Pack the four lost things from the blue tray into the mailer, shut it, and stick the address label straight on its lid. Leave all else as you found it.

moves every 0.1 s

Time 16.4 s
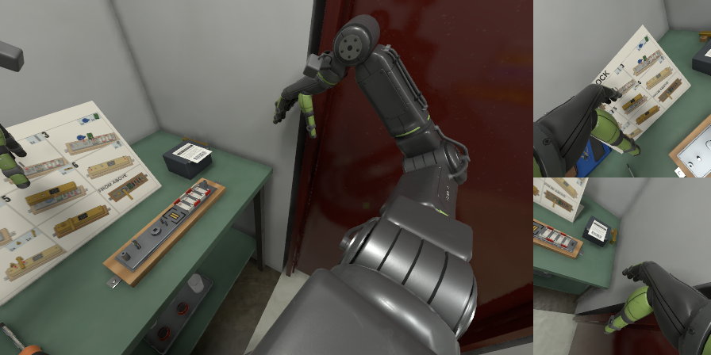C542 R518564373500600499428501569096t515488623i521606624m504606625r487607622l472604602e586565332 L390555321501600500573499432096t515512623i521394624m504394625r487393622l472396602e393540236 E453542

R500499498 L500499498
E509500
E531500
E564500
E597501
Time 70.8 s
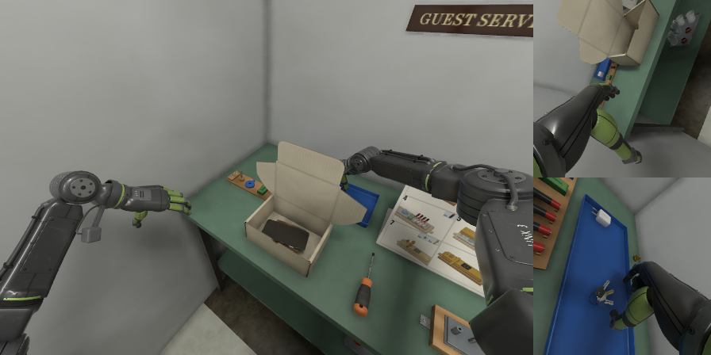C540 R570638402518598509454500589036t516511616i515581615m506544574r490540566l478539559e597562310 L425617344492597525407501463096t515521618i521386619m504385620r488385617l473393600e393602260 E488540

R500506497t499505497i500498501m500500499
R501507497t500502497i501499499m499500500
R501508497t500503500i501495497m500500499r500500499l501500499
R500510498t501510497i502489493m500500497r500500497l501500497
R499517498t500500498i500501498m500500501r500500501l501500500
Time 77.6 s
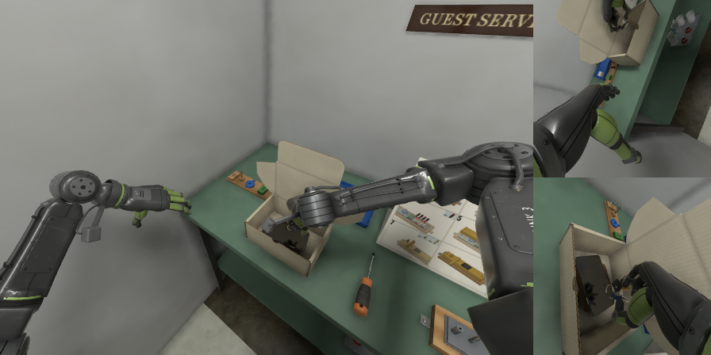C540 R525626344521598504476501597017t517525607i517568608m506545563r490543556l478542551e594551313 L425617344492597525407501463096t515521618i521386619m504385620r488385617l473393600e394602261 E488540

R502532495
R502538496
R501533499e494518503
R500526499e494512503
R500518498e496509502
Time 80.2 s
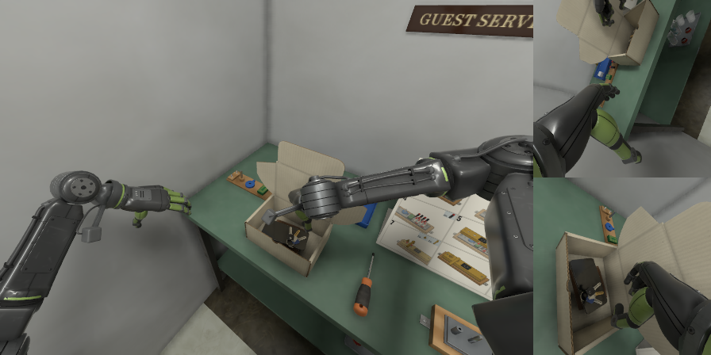C540 R526618343521598505477500597026t516519607i516576608m506544574r490541565l479540559e595548311 L425617344492597525407501463096t515521618i521386619m504385620r488385617l473393600e394602261 E488540

R496500497496501504500 L495500488499495498500
R493502496493503508500 L489501477498490497500
R489501494489504513500 L484502465497485495500
R486499493487505516500e508503495 L480502457496481494500
R484498492486505518500e507503495 L478503453495479494500
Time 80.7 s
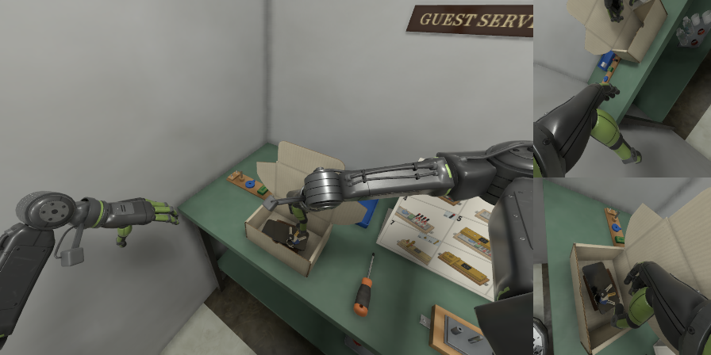C540 R520618341503599489481511598026t516519607i516576608m506544574r490540566l479540559e598549310 L419618330494598519417505444096t515521618i521386619m504385620r488385617l473393600e388605245 E488540

R484498492485505518500 L477503453495478493500
R485499493485505518500 L477503453495479493500e491499444
R485500493485505518500 L478504453495479494500e497499445
R485500492486505518500 L478504454494479494500e503500446
R487500492487505517500 L477503454494479493500e509502449
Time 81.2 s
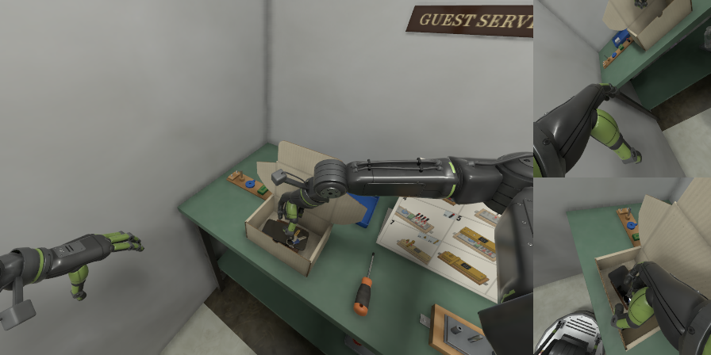C540 R510618336469588464483532593026t516519607i516576608m506544574r490540566l479540559e602553307 L407620305500600509447508416096t515521618i521386619m504385620r488385617l473393600e384605215 E488540

R489501494489504514500 L478503454495479493500e516505452
R492500496492503509500 L480504457495481494500e520507458
R497499498496502505500 L484503465496485496500e519506470
L489502475496489497500
L494502487
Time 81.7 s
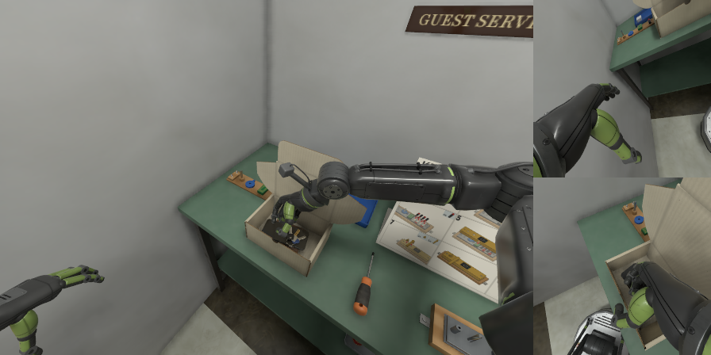C540 R506618335454577456482541590026t516519607i516576608m506544574r490540566l479540559e603556307 L397621286508600503477505403096t515521618i521386619m504385620r488385617l473393600e393608195 E488540

hold
L500500499
L500499499500500500500
R500499498
L501499499
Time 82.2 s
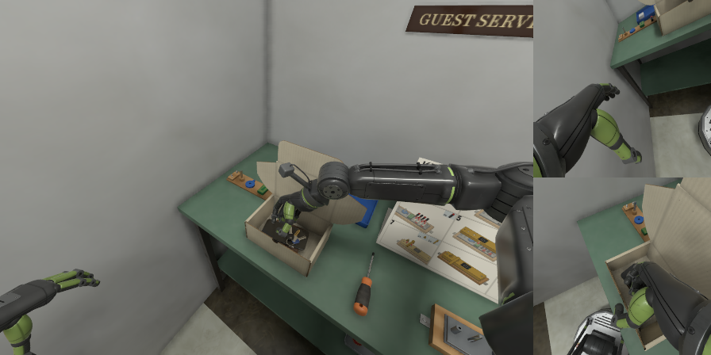C540 R506618335454577456482541590026t516519607i516576608m506544574r490540566l479540559e603556306 L397622285509600502478504403096t515521618i521386619m504385620r488385617l473393600e394608194 E488540

hold
hold
L502499500
L502499500
L502499500
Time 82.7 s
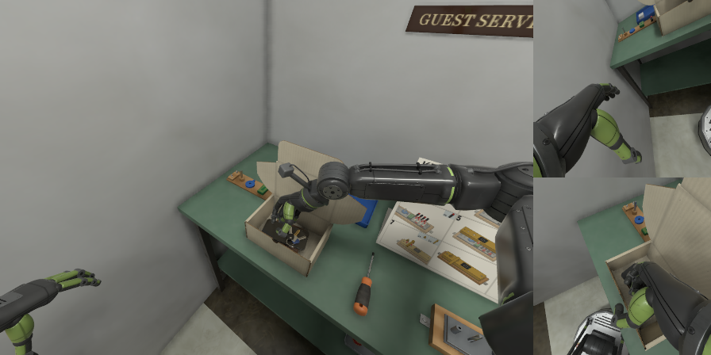C540 R506618335454577456482541590026t516519607i516576608m506544574r490540566l479540559e603556307 L397622285509600502478504403096t515521618i521386619m504385620r488385617l473393600e394608194 E488540

R501499499
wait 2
Li499500501m500502500
Lt500498501i498502502m499517502r500509502l499497498
Lt500495503i496506503m500552490r499536501l500518507
Lt500493504i495508504m501562469r501566479l504552500
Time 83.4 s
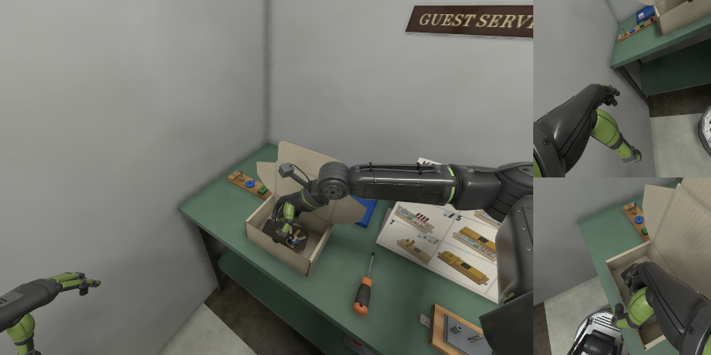C540 R506618335454577456482541590026t516519607i516576608m506544574r490540566l479540559e603556306 L397622285509600502478504403096t515518620i518389621m504423617r487411619l473404606e394608194 E488540

Lt500492504m502548455r502562454l506566474
Lt500495502m502520470r502535455l504544455
Lt500498501i499502501m501505487r501508475l501516464
Lm501501494r501500490l500501483
Lr500500494l501500494
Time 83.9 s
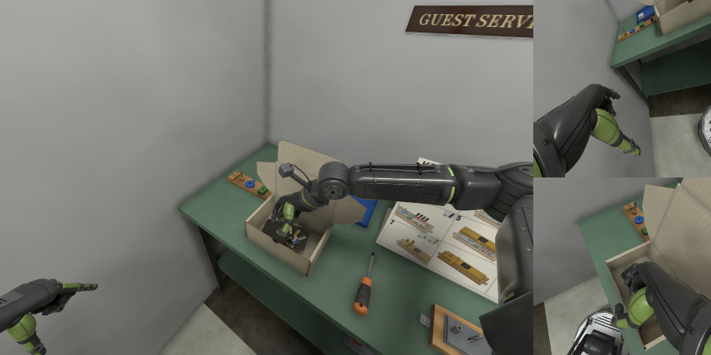C540 R506618335454577456482541590026t516519607i516576608m506544574r490540566l479540559e603556307 L397622285509600502478504403072t515512623i515395624m506456576r490460569l478462562e394608194 E488540

Lr500500498 B500500498
Lr500500498 B500501492
Ll500499499 B501503483
B501505474
B502506466
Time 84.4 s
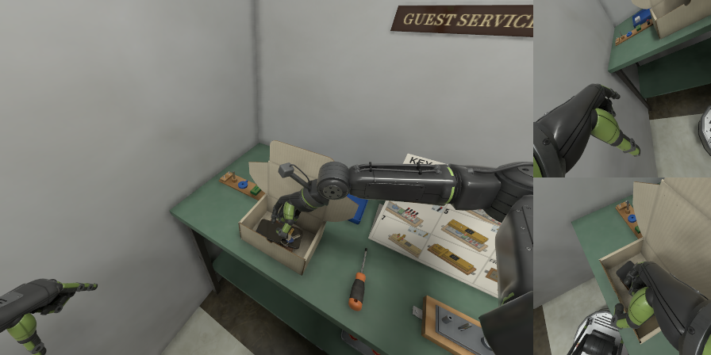C540 R506618335454577456482541590026t516519607i516576608m506544574r490540566l479540559e602556308 L397622285509600502478504403072t515512623i515394624m507456575r490460566l478461560e394608193 E488540

B502507458
B503509450
B503510443
B503511437
B503512431
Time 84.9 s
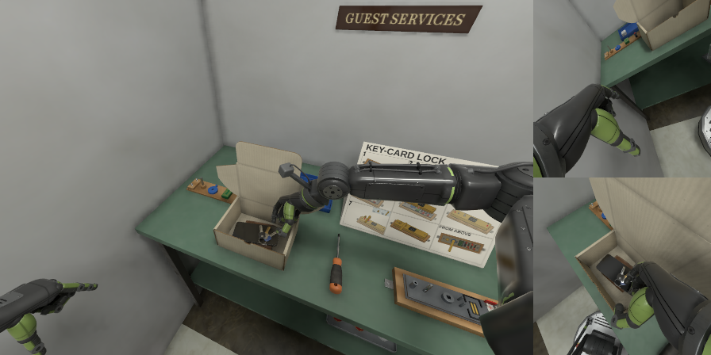C540 R506618335454577456482541590026t516519607i516576608m506544574r490540566l479540559e602556309 L397622285509600502478504403072t515512623i515394624m507456575r490460566l478461560e395608192 E488540

B504512427
B505513423
B505513420
B504514418
B504514418
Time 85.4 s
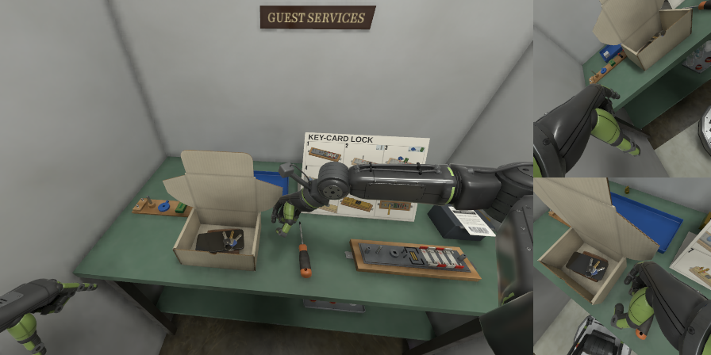C540 R506618335454577456482541590026t516519607i516576608m506544574r490540566l479540559e602556310 L397622285509600502478504403072t515512623i515394624m507456575r490460566l478461560e395608191 E488540

B505514418
B505514419
B504514421
B504513423
B504512427
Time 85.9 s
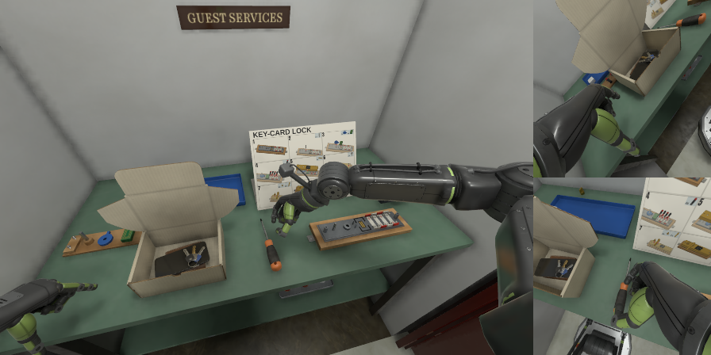C540 R506618335454577456482541590026t516519607i516576608m506544574r490540566l479540559e602556309 L397622285509600502478504403072t515512623i515394624m507456575r490460566l478461560e395608192 E488540

B504511432
B503511438
B503510445
B502508451
B502507459
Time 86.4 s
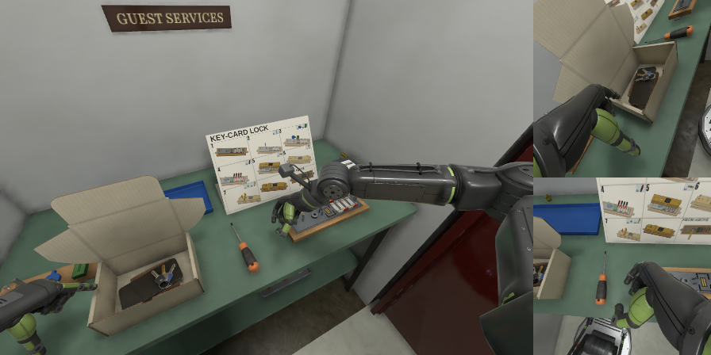C540 R506618335454577456482541590026t516519607i516576608m506544574r490540566l479540559e603556308 L397622285509600502478504403072t515512623i515394624m507456575r490460566l478461560e395608193 E488540

B502505468
B501504476
B500503485
B500501493
hold
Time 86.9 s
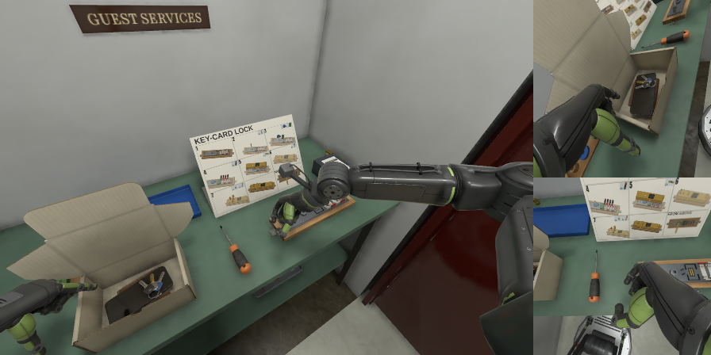C540 R506618334454577456482541590026t516519607i516576608m506544574r490540566l479540559e604556307 L397622285509600502478504403072t515512623i515394624m507456575r490460566l478461560e394608194 E488540

hold
hold
hold
hold
L485503495498496496500t500495501i500509501
L468508490496490492500
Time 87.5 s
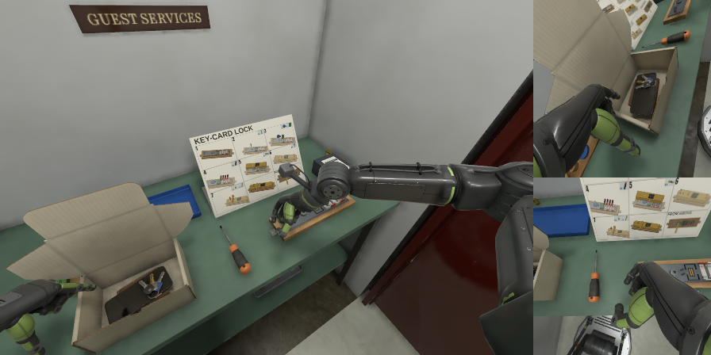C540 R506618335454577456482541590026t516519607i516576608m506544574r490540566l479540559e603556306 L395622284511599501480504402069t515511623i515397624m507456575r490460566l478461560e393608194 E488540

L457512486495485490500t500495501i500507501
L454513485495481490500t500495501i500504501m500500499
L462511486497477493500t500496500i500500501
L473508491499476497500i500499500
L478504504501476500500
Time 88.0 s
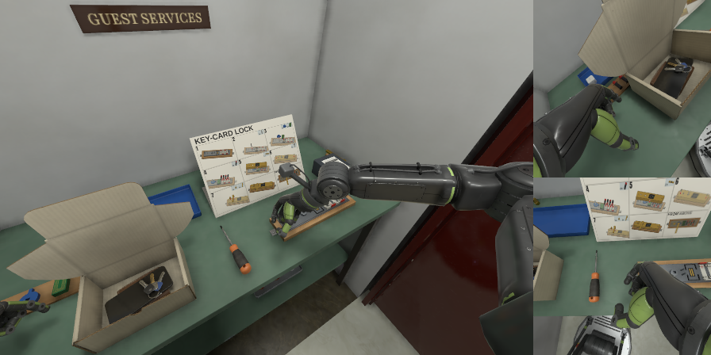C540 R506618335454577456483541590026t516519607i516576608m506544574r490540566l479540559e604556307 L375628278526597503517498401058t515503624i515404626m507456574r490460566l478461560e397610191 E488540

L477502521502478501500
L475499539502485502500
L473496552501493502500
L472494558500497501500
L472494559
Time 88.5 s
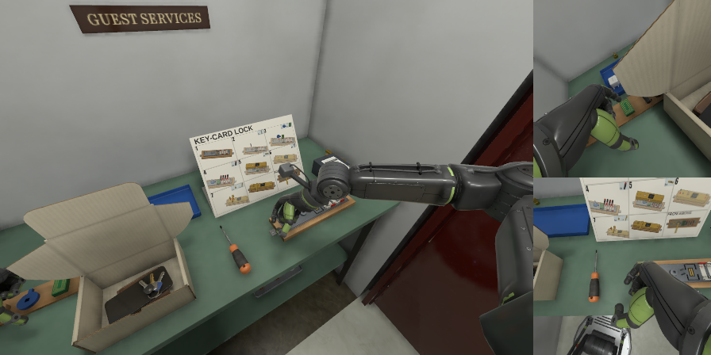C540 R506618335454577456483541590026t516519607i516576608m506544574r490540566l479540559e603556306 L361628300523597510539500408058t515503624i515403625m507456574r490460566l478461560e388607208 E488540

L473493559500499501500e479485559
L473493559500498501500
L474493558
L475493555501499502500
L481493545501499502500
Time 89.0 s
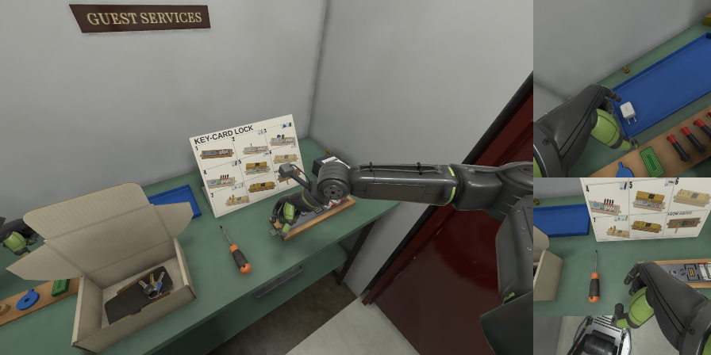C540 R506618334454577456483541590026t516519607i516576608m506544574r490540566l479540559e604556306 L346626330523597510542499409058t515503624i515403625m507456574r490460566l478461560e381598240 E488540

L487494532
L494496516
hold
hold
hold
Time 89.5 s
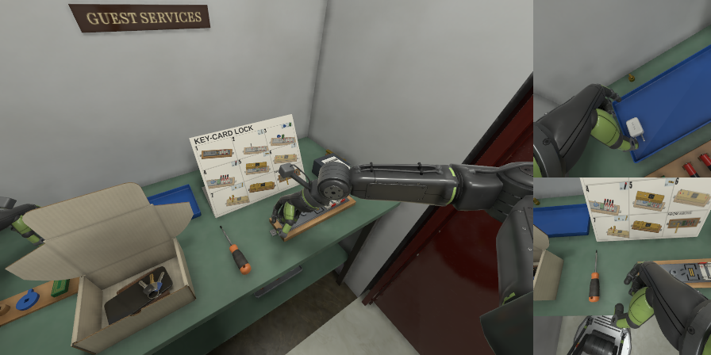C540 R506618334454577456482541590026t516519607i516576608m506544574r490540566l479540559e604556306 L342625339522597510543500410058t515503624i515403625m507456574r490460566l478461560e382594251 E488540

E501500
E518501
E547502
E579503
E598503
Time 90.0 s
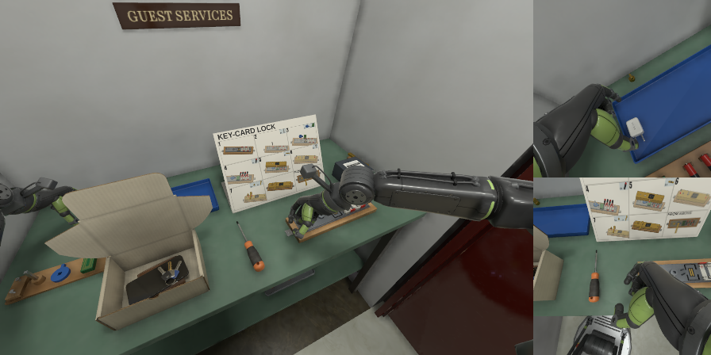C540 R522618332448577463497541591026t516519607i516576608m506544574r490540566l479540559e614556289 L361625363523597507528500404058t515503624i515403625m507456574r490460566l478461560e386593269 E497540

E596503
E573502
hold
hold
hold
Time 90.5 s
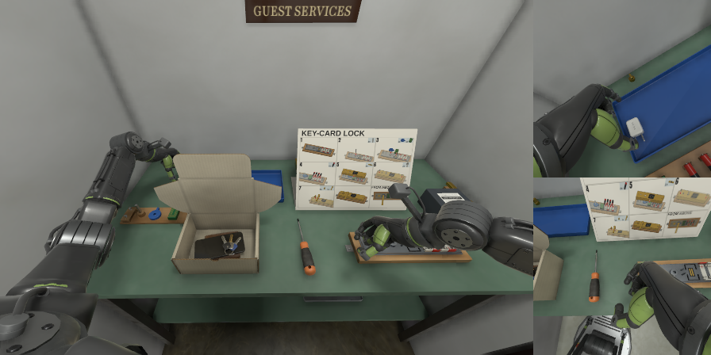C541 R557617318438577484529541587026t516519607i516576608m506544574r490540566l479540559e628556245 L416625403524597498492500400058t515503624i515403625m507456574r490460566l478461560e407593306 E518541

hold
hold
hold
hold
L500514498
L500529497500501500500
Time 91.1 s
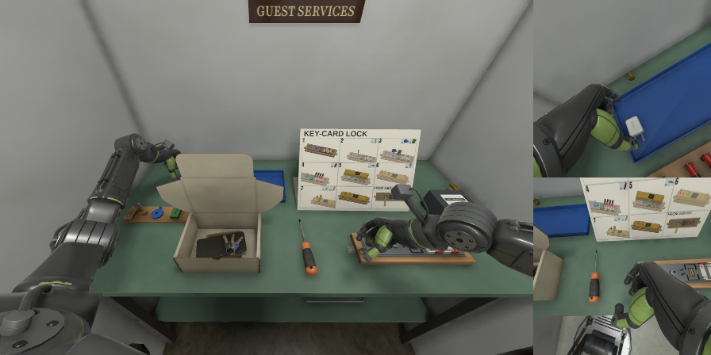C541 R557617317438577485529541586026t516519607i516576608m506544574r490540566l479540559e628556244 L417629403524597498491500400058t515503624i515403625m507456574r490460566l478461560e408594307 E518541

L501535497499501500500
L501532498
L501525499
L501517498
L500508498
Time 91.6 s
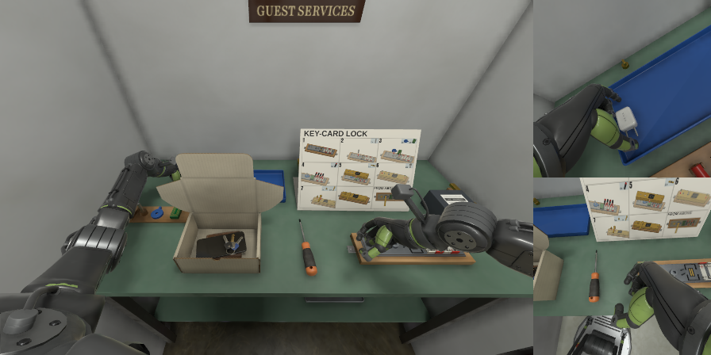C541 R557617317438577485529541586026t516519607i516576608m506544574r490540566l479540559e628556244 L417643403524597497491499400058t515503624i515403625m507456574r490460566l478461560e411598306 E518541

L500502498
hold
hold
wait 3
L501497498
hold
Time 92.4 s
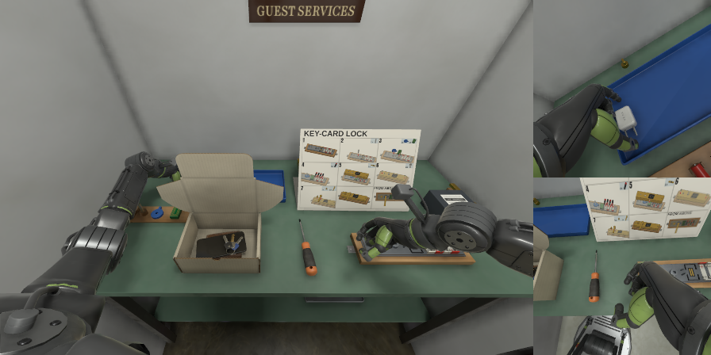C541 R557617317438577485529541586026t516519607i516576608m506544574r490540566l479540559e628556244 L418643403524597497491499400058t515503624i515403625m507456574r490460566l478461560e411598306 E518541

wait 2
L500498499t500494500i500505500
hold
Lt500494500i500505500
Lt500494500i500505500
Lt500494500i500505500
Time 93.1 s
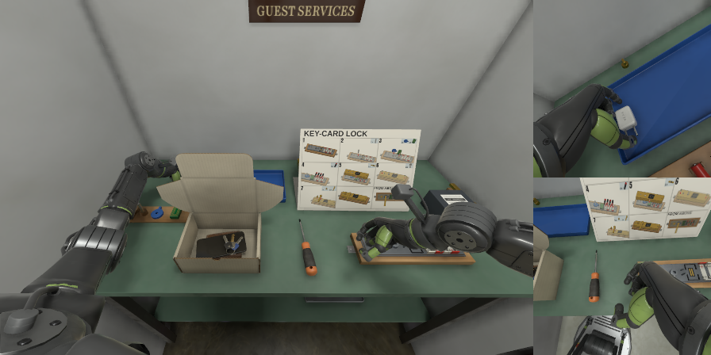C541 R557617317438577485529541586026t516519607i516576608m506544574r490540566l479540559e628556244 L417643403524597497491499400047t515496624i515410625m507456574r490460566l478461560e411598306 E518541

Lt500494500i500505500
Lt500495500i500505500
Lt500495500i500505500
Lt500496500i500505500
Lt500497500i500505500
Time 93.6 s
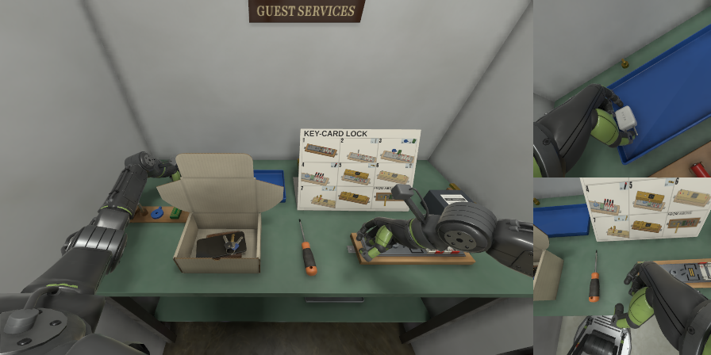C541 R557617317438577485529541586026t516519607i516576608m506544574r490540566l479540559e628556244 L417643403524597497491499400035t515488624i515418625m507456574r490460566l478461560e411598306 E518541

Lt500497500i500505500
Lt500497500i500505500
Lt500496500i500505500
Lt500496500i500505500
Lt500496500i500505500
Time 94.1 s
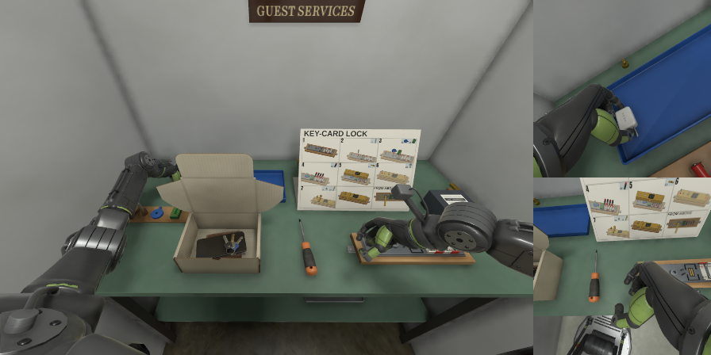C541 R557617317438577485529541586026t516519607i516576608m506544574r490540566l479540559e628556244 L417643403524597497491499400027t515483624i515426626m507456574r490460566l478461560e411598306 E518541

Lt500496500i500505500
Li500505499
Lt501491499i501509498m500500497r500500497l501500498
Lt501485498i502514497
Lt501485497i501513497m500500497r500500497l501500497
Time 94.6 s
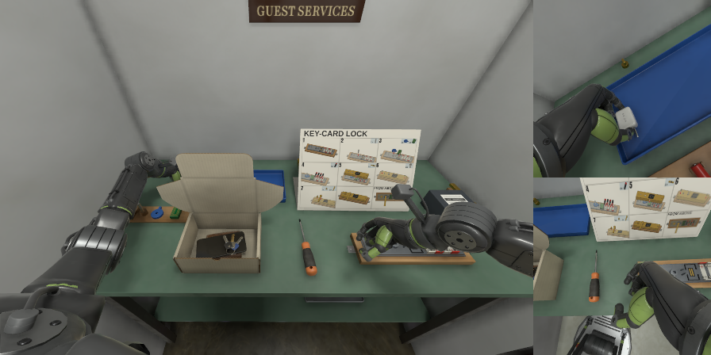C541 R557617317438577485529541586026t516519607i516576608m506544574r490540566l479540559e628556244 L417643403524597497491499400024t515481625i516428625m507456571r490460564l479461558e411598306 E518541

Lt501484497i501514497m500500497r500500497
Li501515497m500500497r500500497l501500498
Lm500500497r500500497l500500498
hold
Lm500500497r500499497l500500498
L500495499
